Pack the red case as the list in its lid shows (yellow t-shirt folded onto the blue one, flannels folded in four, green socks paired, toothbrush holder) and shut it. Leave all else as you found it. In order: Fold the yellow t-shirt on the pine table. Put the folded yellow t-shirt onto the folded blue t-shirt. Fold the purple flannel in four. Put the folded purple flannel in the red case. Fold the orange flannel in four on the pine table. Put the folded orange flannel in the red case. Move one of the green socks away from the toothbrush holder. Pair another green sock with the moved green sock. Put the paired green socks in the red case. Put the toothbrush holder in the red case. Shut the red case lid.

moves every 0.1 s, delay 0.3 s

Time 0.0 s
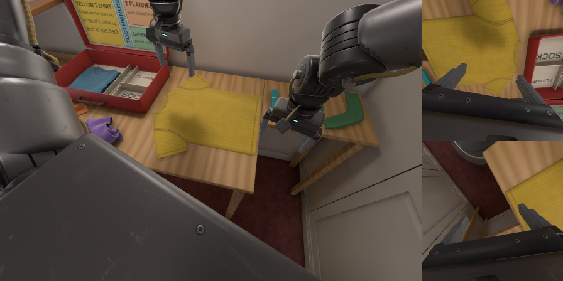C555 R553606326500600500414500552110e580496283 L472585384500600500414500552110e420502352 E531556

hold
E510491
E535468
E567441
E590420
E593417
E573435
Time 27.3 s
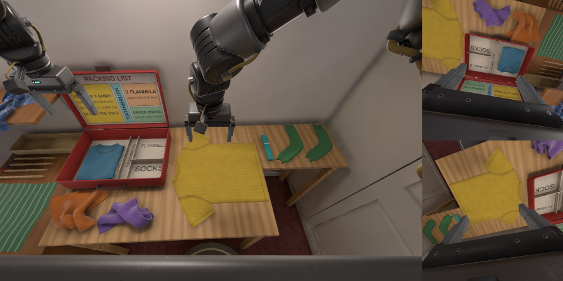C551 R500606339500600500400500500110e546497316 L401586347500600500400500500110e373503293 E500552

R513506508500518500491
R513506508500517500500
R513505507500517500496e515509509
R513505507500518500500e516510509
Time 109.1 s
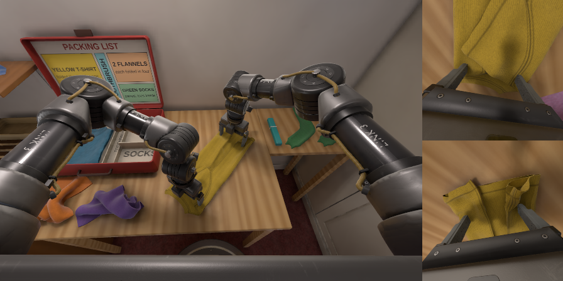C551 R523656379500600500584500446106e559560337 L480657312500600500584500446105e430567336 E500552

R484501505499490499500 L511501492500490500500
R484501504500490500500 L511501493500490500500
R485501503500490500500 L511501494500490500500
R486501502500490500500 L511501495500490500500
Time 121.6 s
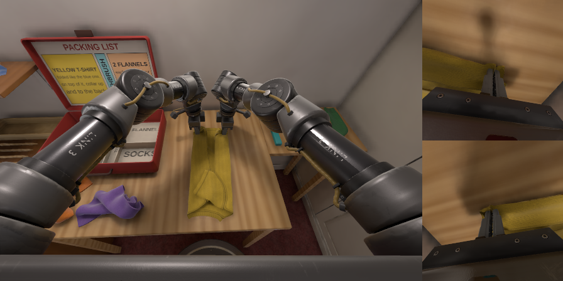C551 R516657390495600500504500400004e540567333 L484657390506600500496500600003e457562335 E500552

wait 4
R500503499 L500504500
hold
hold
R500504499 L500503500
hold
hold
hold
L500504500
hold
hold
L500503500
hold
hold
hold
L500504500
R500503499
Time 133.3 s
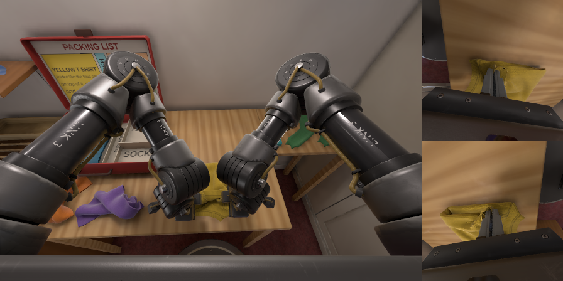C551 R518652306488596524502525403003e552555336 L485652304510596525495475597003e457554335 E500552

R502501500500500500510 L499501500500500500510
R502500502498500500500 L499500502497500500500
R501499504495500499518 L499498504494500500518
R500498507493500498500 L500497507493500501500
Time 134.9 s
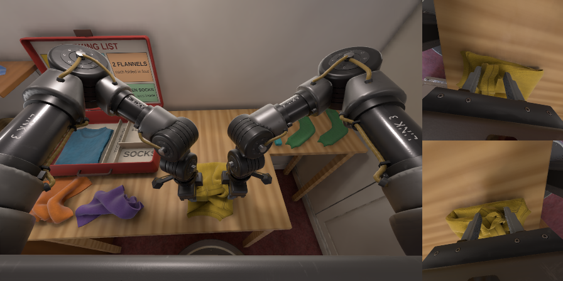C551 R517649315491600501504502400050e572552337 L485649313509600501496499600050e432551337 E500552

R499507501500500499500 L502508501
R499507500 L501508501
R499506500500500499497 L500506500500500501497
R499504499 L500503499
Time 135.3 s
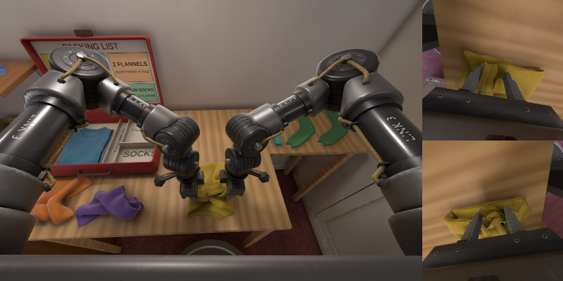C551 R516651315492600500504500400050e571553337 L486651314508600500496500600050e432553337 E500552

R500502497500500500496 L501501497501500501505
R500501494 L501501495
R500500492500500500497 L500501492500500500497e504499501
R500500490 L500501490e505498501
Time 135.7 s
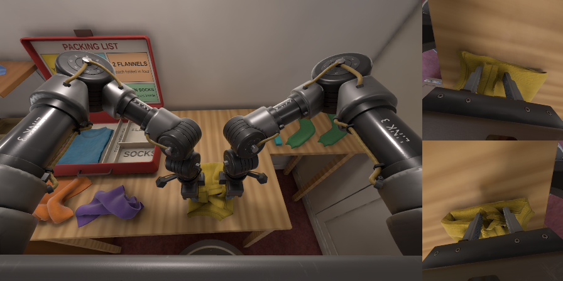C551 R516653315493600500504500400046e570555337 L486653313507600500496500600045e434554337 E500552

R500501488500500500497 L500500489500500500497e507500500
R501501487 L500501487
R501501486500500500497 L501500486
R501500485e489499499 L501500485
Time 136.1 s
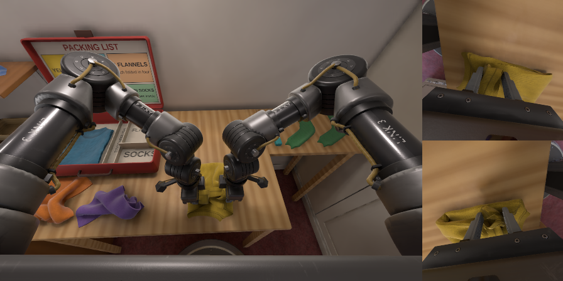C551 R516653311492600500503500400040e569556337 L487653310507600501496500600039e437555337 E500552

R500500484 L501501484500500500497
R500500484 L500501484
R500501483500500500497 L500501483500500500497
R501501484 L500500485
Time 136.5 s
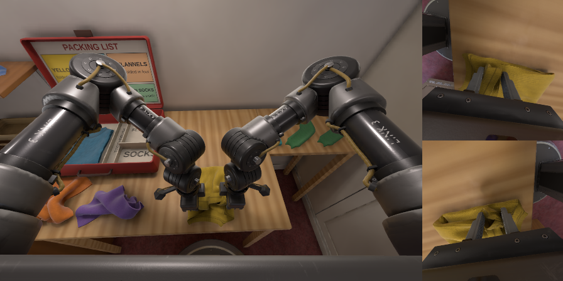C551 R517653305492600500503501400037e565556337 L487654304507600501496499600036e440556337 E500552

R501500485500500500497 L501500485499500500497
R501500486 L501500487
R500500487500500500497 L500500487
R500501489 L500500489
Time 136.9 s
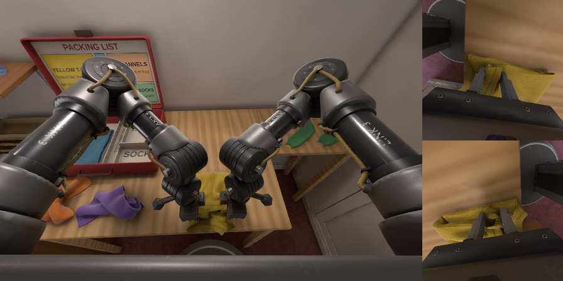C551 R517654298492600500503501400031e561558337 L487654297507600500496500600030e445557337 E500552

R500501491 L500500491500501500497
R500500494 L501501494
R500499496 L501500496500500500500
R501498498 L500498499
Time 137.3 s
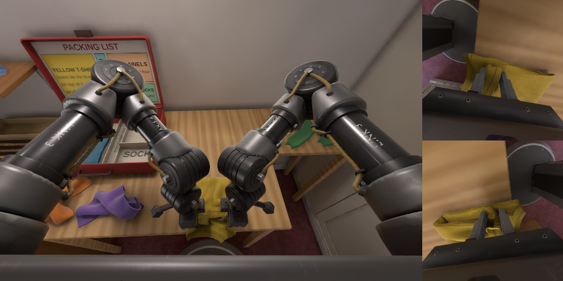C551 R517654294492600501503501400029e557559337 L487654292507600500496500600027e449558336 E500552

R501495500 L499495500
R502491501 L498491501
R503488502 L497487502
R503484503 L496484503
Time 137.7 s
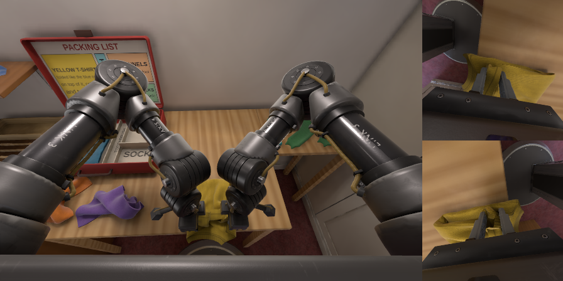C551 R517653293492600500503501400029e556558337 L487653292507600500496500600027e450558336 E500552

R503482504500500500503 L496483504500500500503
R503481506 L496481505
R504482506 L496482505e495477499
R503489504 L498489503
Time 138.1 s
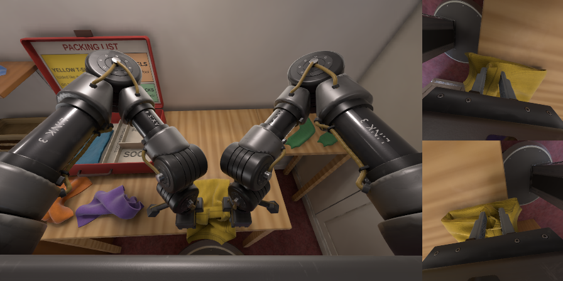C551 R518647294492600501503501400028e558552337 L486647293507600500496500600027e448551337 E500552

R501496501 L499496502
hold
hold
hold
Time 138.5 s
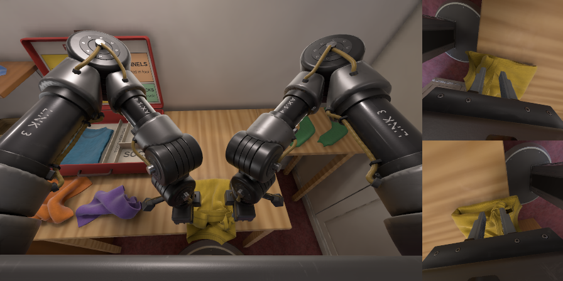C551 R519642296492600501503501400032e560546337 L484642294507600500496500600030e446545337 E500552

hold
hold
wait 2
R500501501 L500501500
hold
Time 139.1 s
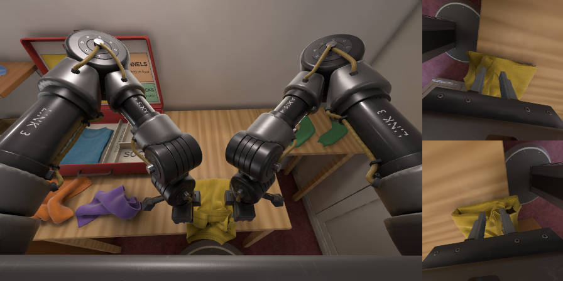C551 R519642296492600500503501400032e560546337 L485642294507600500496500600030e446545336 E500552

hold
hold
R498497504500500500495 L501496505500500500496
R496494508500500500492 L501493509500500500493
R495493510 L501494511
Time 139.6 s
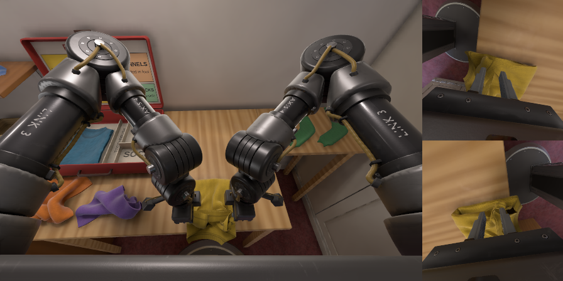C551 R519642296492600500503501400032e560547337 L484642294507600500496500600030e446545336 E500552

R496495511 L501496511
R496497512500500500497 L501497513500500500497
R497499514500500500493 L501498514500500500493
R497500516 L501500516
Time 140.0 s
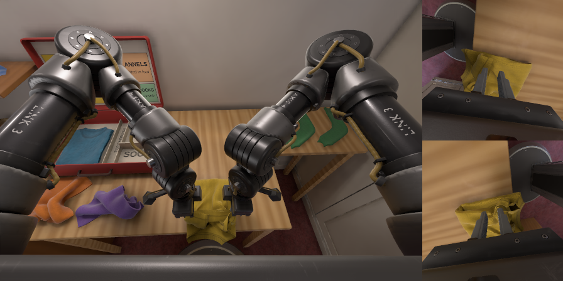C551 R518640300492600500503501400024e563544337 L485640299507600500496500600023e442543337 E500552

R497502518500500500497 L501502519500500500497
R497505520e508500500 L500505521
R497507523500500500497 L500507522501500500496
R497508523 L500508522
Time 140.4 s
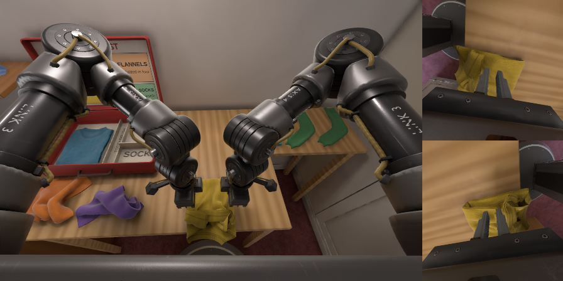C551 R516640306493600500503500400014e566544337 L485640305507600500496500600013e437542337 E500552

R498509521 L501509521
R499509517 L501509517
R499510511 L500510512
R499511506 L500511506
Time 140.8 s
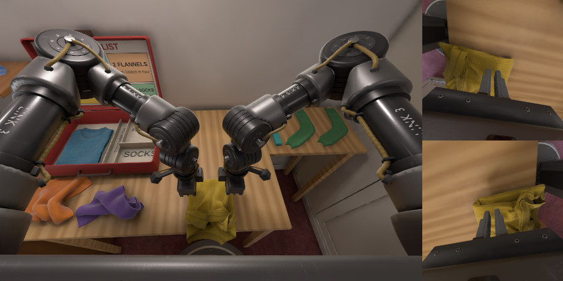C551 R515643315493600500504500400011e570546337 L486643314507600500496500600009e432545337 E500552

R499511503500500500503 L500511503500500500503
R499512502 L500512501500500500503
R500514501501500500496 L500513501500500500503
R500515501 L500515501500500500496
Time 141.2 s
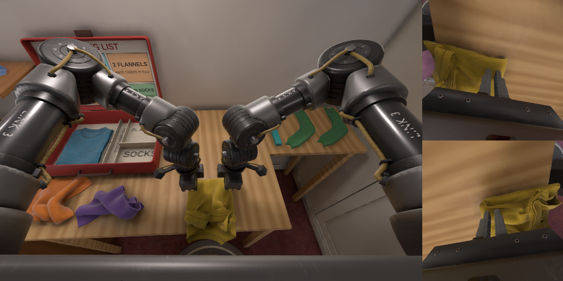C551 R515648319493600500503500400012e570550337 L486648318507600500497500600009e431549337 E500552

R500514500500500500500 L500514501e502509500
R500509500 L500509500500500500496
L500503500
hold
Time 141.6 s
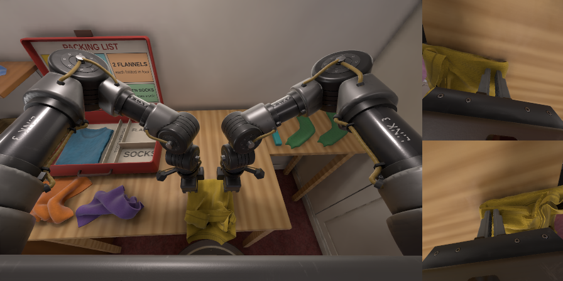C551 R515654319493600500504500400007e570555337 L486654318507600500496500600011e431554337 E500552

hold
hold
hold
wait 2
R500501500 L500501500
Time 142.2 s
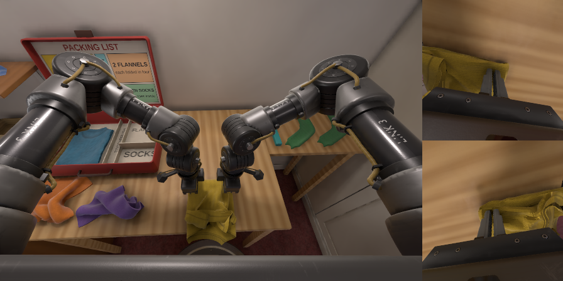C551 R515655319493600500503500400007e570556337 L485655318507600500496500600005e431555337 E500552

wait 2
L500501500
hold
L500501500
hold
R500501500
L500501500
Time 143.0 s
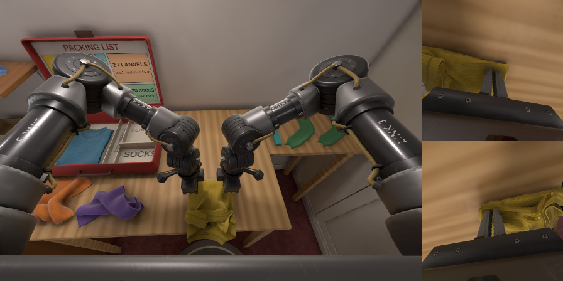C551 R515655319493600500503500400007e570556337 L485655319507600500496500600005e432555337 E500552

R500501501 L500501501
R500500503 L500501503
R500500505 L500500505
R500501508 L500500508
R499501510 L500501510
R499500512 L500501512
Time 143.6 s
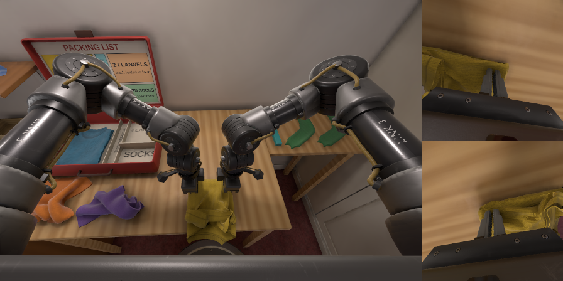C551 R515655320493600500503500400007e570556337 L485655320507600500496500600005e431555337 E500552

R499500514 L499500513
R499501516 L499500515
R499501517 L499501517
R500500519 L499501519
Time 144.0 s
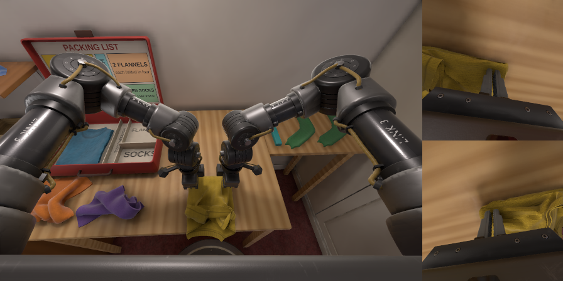C551 R515655325493600500504500400007e571556337 L485655324507600500496500600005e430555337 E500552

R500500520 L499500521
R499501522 L500500522
R499501523 L500501524
R499500525 L499501525
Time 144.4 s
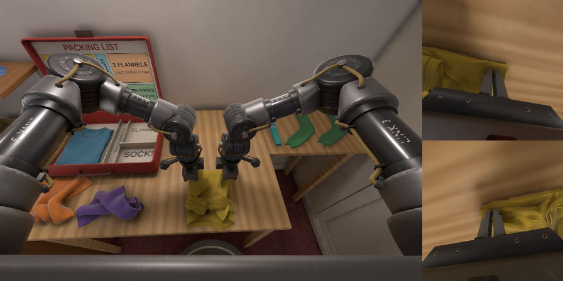C551 R514655333493600500504500400007e572556337 L485655332507600500496500600005e428555337 E500552

R500500526 L499501526
R499501527 L499501527
R499501528 L499501528
R499501529 L499501528
